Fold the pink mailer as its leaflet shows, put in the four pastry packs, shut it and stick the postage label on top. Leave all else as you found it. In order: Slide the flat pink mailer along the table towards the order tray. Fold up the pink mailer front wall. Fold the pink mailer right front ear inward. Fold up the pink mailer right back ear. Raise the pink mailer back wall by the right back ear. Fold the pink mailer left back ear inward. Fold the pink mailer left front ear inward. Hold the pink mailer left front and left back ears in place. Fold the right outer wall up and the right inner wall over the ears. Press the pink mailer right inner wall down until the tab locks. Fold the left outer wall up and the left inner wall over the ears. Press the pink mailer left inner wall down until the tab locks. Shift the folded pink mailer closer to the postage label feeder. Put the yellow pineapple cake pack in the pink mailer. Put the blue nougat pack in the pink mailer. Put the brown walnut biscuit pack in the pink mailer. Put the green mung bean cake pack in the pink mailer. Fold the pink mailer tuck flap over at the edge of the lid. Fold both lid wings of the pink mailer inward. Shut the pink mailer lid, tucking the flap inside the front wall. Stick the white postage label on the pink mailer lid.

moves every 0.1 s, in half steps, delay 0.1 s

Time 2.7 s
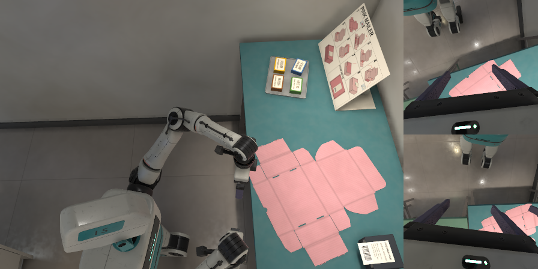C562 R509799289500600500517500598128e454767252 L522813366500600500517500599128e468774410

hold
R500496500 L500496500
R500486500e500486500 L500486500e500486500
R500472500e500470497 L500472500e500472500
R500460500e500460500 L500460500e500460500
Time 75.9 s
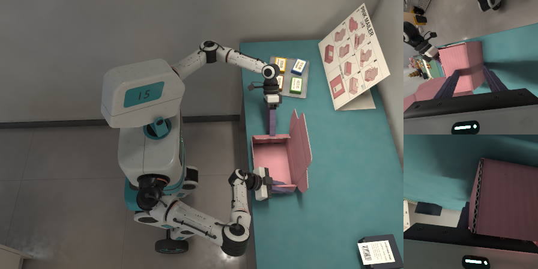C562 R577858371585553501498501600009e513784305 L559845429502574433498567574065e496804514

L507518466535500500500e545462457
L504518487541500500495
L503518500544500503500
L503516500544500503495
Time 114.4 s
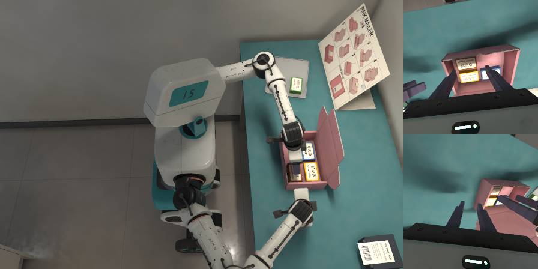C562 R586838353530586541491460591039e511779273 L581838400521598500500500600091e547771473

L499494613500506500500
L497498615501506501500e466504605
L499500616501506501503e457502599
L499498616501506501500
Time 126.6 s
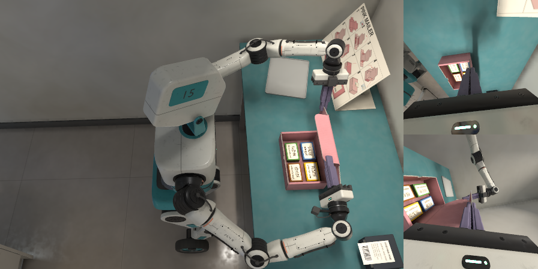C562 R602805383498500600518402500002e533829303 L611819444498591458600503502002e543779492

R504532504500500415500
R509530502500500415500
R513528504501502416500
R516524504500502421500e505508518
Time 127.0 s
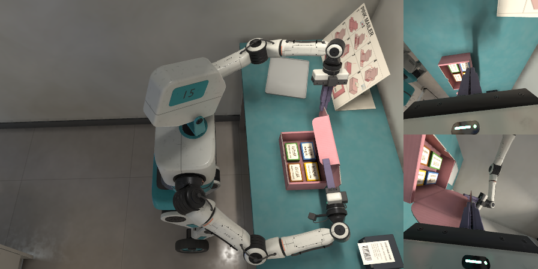C562 R603811383498500600459409499002e533833308 L611819444498591458600503502002e543779492

R516520504500502429500e508502515
R513514504501502446500e506500511
R510508504500502465510e503502508
hold
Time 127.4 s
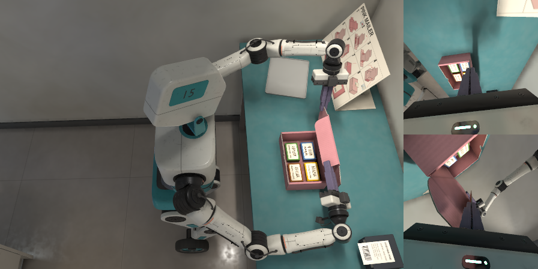C562 R606815383498500600422437498002e534833310 L611819444498591458600503502002e543779492

hold
R502498504500502497500
hold
L499502499499500501500
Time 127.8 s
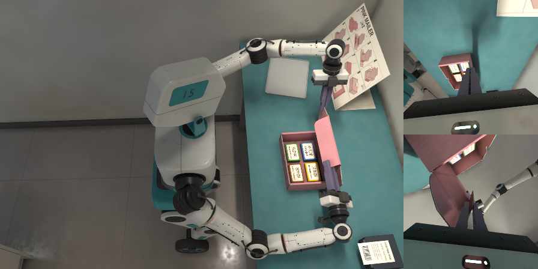C562 R606815384498500600420439498012e534833310 L611819444498591458600503502002e543779492

R500504494
R500504470
R503504438500500500503
R503502405
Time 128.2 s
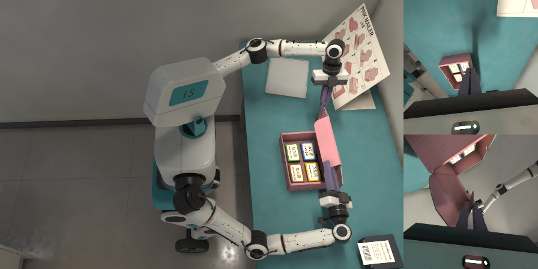C562 R606815380498500600420440499012e534832308 L611819444498591458600503502002e543779492

R504500387497500500510
R506492396490496493500
R508488420478492488507
R508486459461486480500
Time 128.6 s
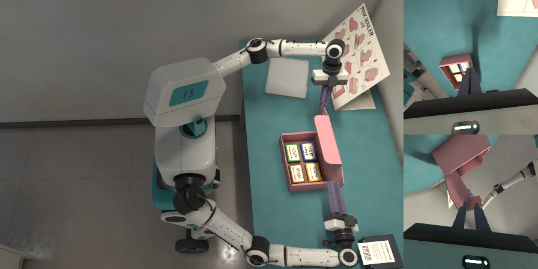C562 R607815358497505600419442500029e537821303 L611819444498591458600503502002e543779492

R510486490444480472507
R512486505436478469500
R512484508436478469507
R512484508436478469500
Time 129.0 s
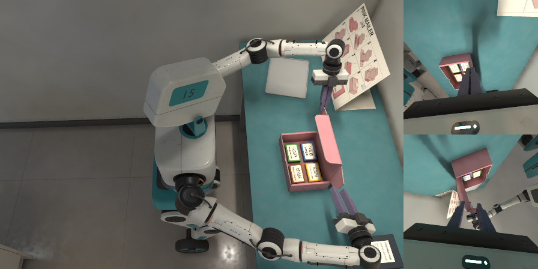C562 R609812355488545589408462507043e546798309 L611819444498591458600503502002e543779492

R513482509436478469500
R515482511439478468500
R513484509445480471500
R510488507458486478500
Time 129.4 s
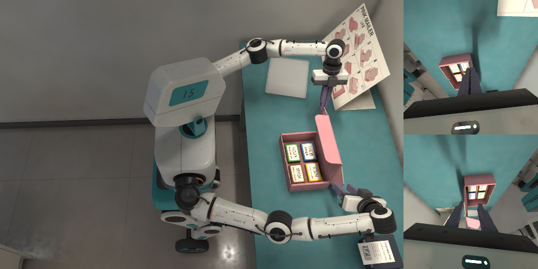C562 R612808357491581557401488502043e549782318 L611819444498591458600503502002e543779492

R507494504474492487503e500476511
R503498503488496495500
hold
hold
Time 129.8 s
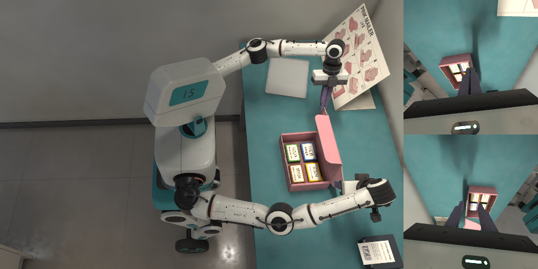C562 R613806358496591542400497498046e549779320 L611819444498591458600503502002e543779492

hold
hold
hold
R508524512500498500484
R514548524500494500500
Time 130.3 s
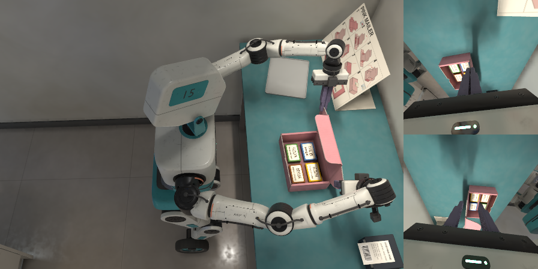C562 R613808359496590542400497498046e550780320 L611819444498591458600503502002e543779492

R515560528500492500500
R514554526500492500500
R509532517500496500460
R503510506499500499470
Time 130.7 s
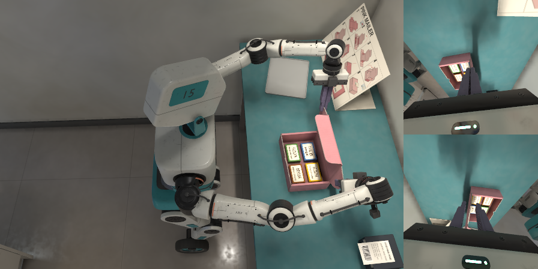C562 R616819364493590542400496492009e551784325 L611819444498591458600503502002e543779492

hold
R500500497500502500500 L499502499500498500500
R499500499500508500500 L496502499500490500500
R493500499500518500500 L491502498500478500500
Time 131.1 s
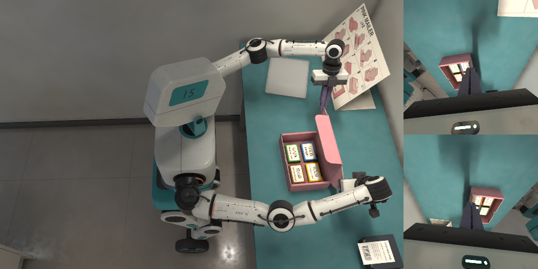C562 R616819364495591542400497495002e551786322 L610819444499591458600503505002e542779494

R486500501499534499500 L483502495500460500500
R480500501499546501500 L476502494501446501500e462500565
R479500505499546501500 L477502492501448501500e467494551
R483500506499540501500 L483502492500458503500e476494532
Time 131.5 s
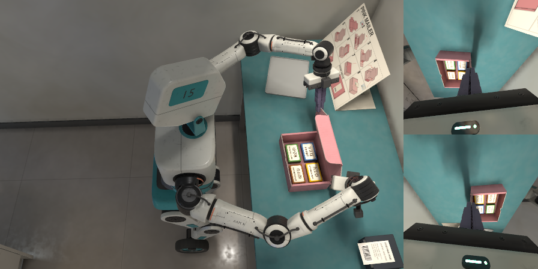C562 R612819365508591541403498525002e547795310 L606819443514591461592502538002e535780506

R485500508499538501500 L487502491500462503500
R485500508499536501500 L487502491501462501500
R486500509499536501500 L488502489501464501500
R488500510499536501500e492500485 L490502490501464501500
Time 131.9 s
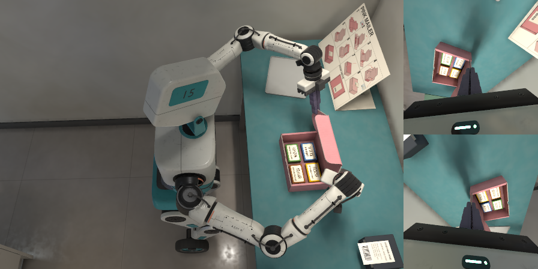C562 R608818366521591535416498554002e545799305 L603818441525591468576502565002e532778510

R488500510499536501500e494500489 L491502489500464503500
R486500512499536501500 L491502489501462501500
R489500512499536501500 L492502488501462501500
R491500513499536501500 L492502488501464501500
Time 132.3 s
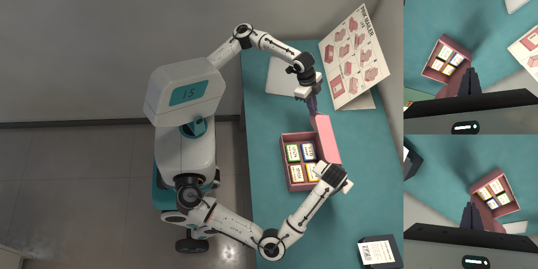C562 R606818368529591529431499573002e544799304 L601818438532591475558502582002e531776510

R491500513499536501500 L494502486501464501500
R492500514499536501500 L494502486501462501500e509476478
R492500514499536501500e506482508 L495502485501462501500
R494500516499536501500e506474508 L497502486501464501500
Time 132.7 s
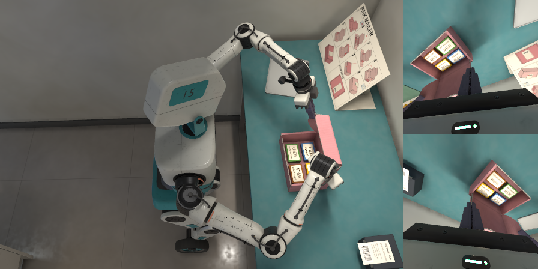C562 R604818371535592519454499589002e545797306 L599818435537592486533501595002e533771506

R494500516499536501500e508468512 L497502486501464501500
R494500519500538500500e509468514 L497502486500462500500
R489504520501544496500e508468515 L494504480501454496500
R482508522501550487500e506474514 L488508478501448487500
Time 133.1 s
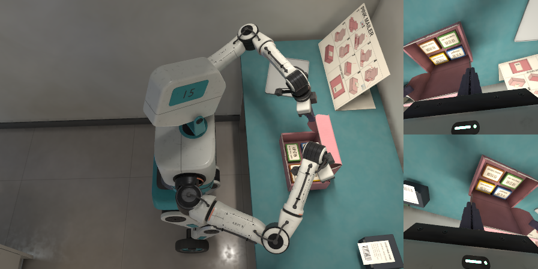C562 R602819374541591507483500599002e546791309 L598819432541591499503500600002e536767499

R471518514503534470500e494498486 L473520486500464470500
R458530502504512455500 L457532493502488453500
R452540496504500449500 L453542498504500449500
R456546495504498452500 L457546499504500452500
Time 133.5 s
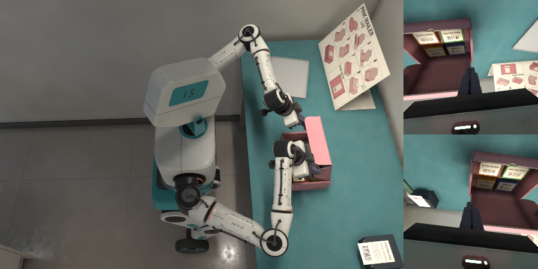C562 R594824376568573502498499600002e543795302 L590824429568573507488502599002e536767499

R463550496503498456500 L463550499505500456500
R469552496503498462500 L469548498504502463500
R480536498502498480500 L482534499502502480500
hold
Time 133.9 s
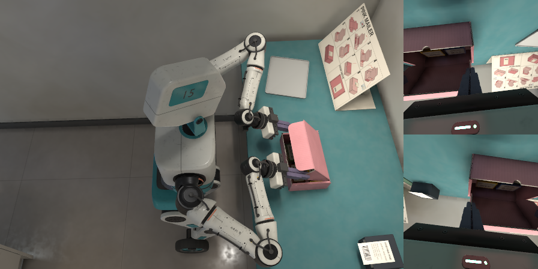C562 R588832375588547505496498600002e539806298 L583832429587548507490503599002e542774493

R499510499500500508500
hold
hold
R500500500500500500500
hold
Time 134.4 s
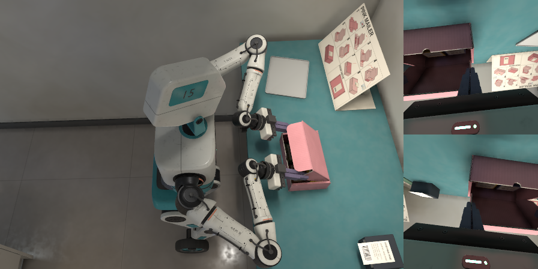C562 R588832375588546505496498600002e539806298 L583833429587548507490503599002e542774492

R503500500
L500506500502500504500
R503500500501500501520
hold
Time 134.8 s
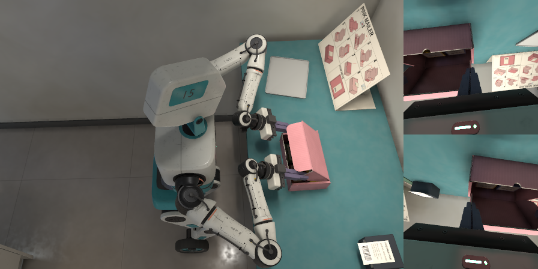C562 R588832375588547505496498600002e539806298 L583833429587548507490502600002e542774492

hold
hold
hold
hold
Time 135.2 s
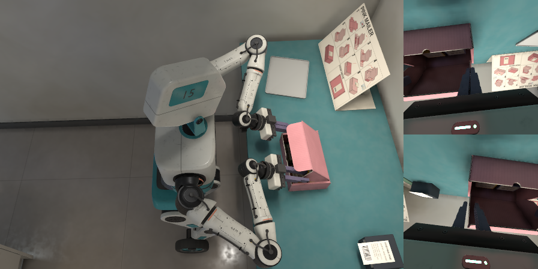C562 R588832375588547505496498600022e539806298 L583833429587548507490502600002e542774492

hold
R499506499499500507500
R491514498496498519500
R480522498497498533500
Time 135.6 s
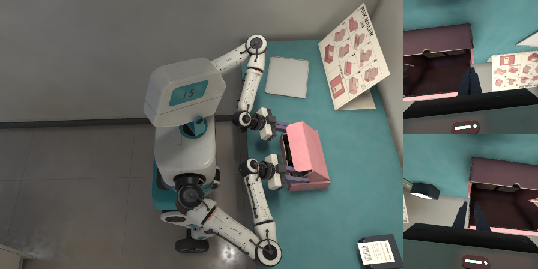C562 R587833375585553505495499600022e539805297 L583833429587548507490502600002e542774492

R469526496496498543510
R469518471494498538500
R479508437497498527522e458476442
R490488437494484519500 L503504500
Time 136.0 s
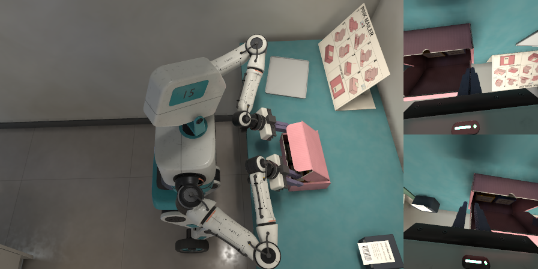C562 R581837368568573504494501600034e535802292 L583833429587548507491502600002e542774492

R496464461484462518521
R498446485477448519500
R500440497474442522511
R499436504474438522500
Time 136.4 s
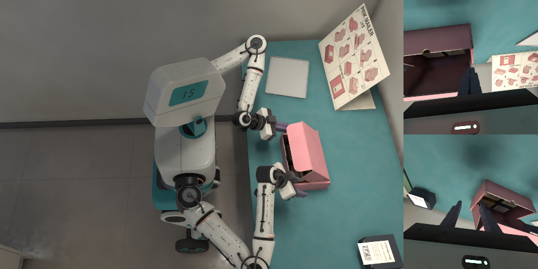C562 R581825363552584514454513588066e529792284 L583833429587549507490502600002e542774492

R497436506474438522500
R498442511474438522500
R499450521474438522500
R503468547474438522500e551454572
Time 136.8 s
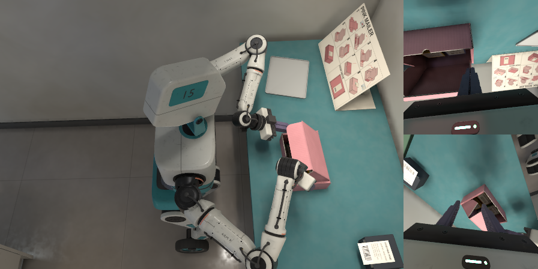C562 R580813365532593517421516559066e535784291 L583833429587549507490502600002e542774492

R509484579475438521500e555438597
R515498601474440519500e553432620
R517506608475442518500e543436633
R517512597479450516500e532456628
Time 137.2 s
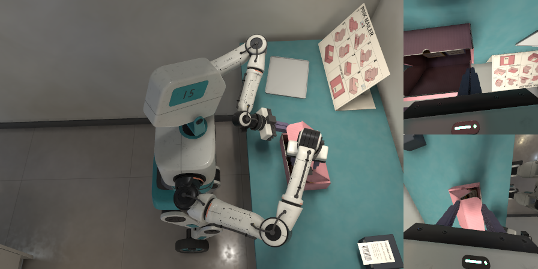C562 R582812385510599507402509515066e546770316 L583833429587549507490502600002e542774492

R513518577483458512500e523482611
R509528546490474507500
R505538521496490502500 L503506500499498504520
R504530504
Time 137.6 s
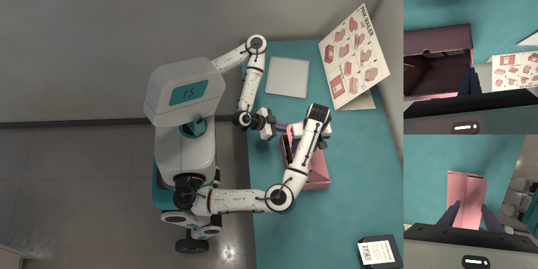C562 R584817397502600500400502494066e549770332 L583833429587549507490502599002e542774492

R503514500
L501506501
hold
hold
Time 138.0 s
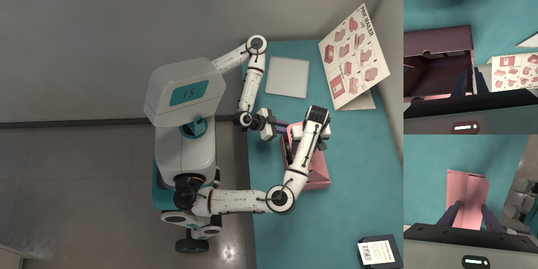C562 R584819397503600500400503494066e550770332 L583833429586550508490502599022e542774492

hold
L500500500500502506500
L494504500502504513500
L485514502502506527500
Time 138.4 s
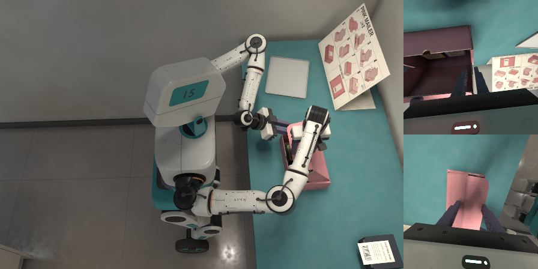C562 R584819397503600500400503494066e550770332 L583834429584554507491502600022e541773494

L473524502500506541495
L473520527499504537500
L480510560498502526489e446498579
R499502501 L510508569488506525500e422510602
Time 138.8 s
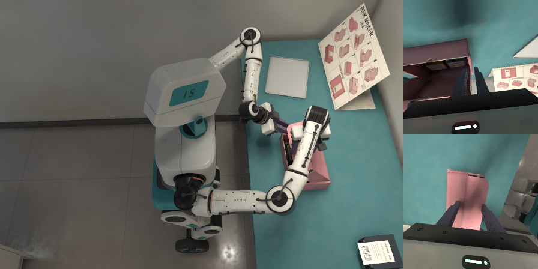C562 R584819397503600500400503494066e550771332 L578837435568573504494500600022e533773506

L549508553473512532486e413528602
L576508535461514540500e432534573
L589510522456516541494
L594512508458516537500
